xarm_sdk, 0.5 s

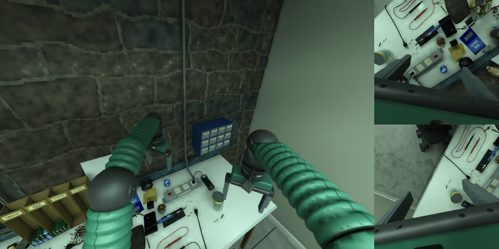R 452 -48 1265, -1 0 -100, 0 100 0, 110. L 520 357 1227, -1 0 -100, 0 100 0, 110. Base. Head 22 28. Camera 127 33 1726, 82 34 -47, 38 -92 0
right.set_servo_cartesian([452.3, -47.5, 1265.0, 180.0, -0.4, -180.0])
right.set_gripper_position(850)
left.set_servo_cartesian([519.8, 357.3, 1227.1, 180.0, -0.4, 180.0])
left.set_gripper_position(850)
base.move(0.0, 0.0, 0.0)
head.move(22.5, 27.6)

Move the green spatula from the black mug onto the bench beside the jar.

right.set_servo_cartesian([447.8, -44.5, 1266.9, 180.1, -0.2, -180.0])
left.set_servo_cartesian([515.3, 360.2, 1228.1, 180.1, -0.1, 180.0])
base.move(-0.8, 0.2, 0.0)
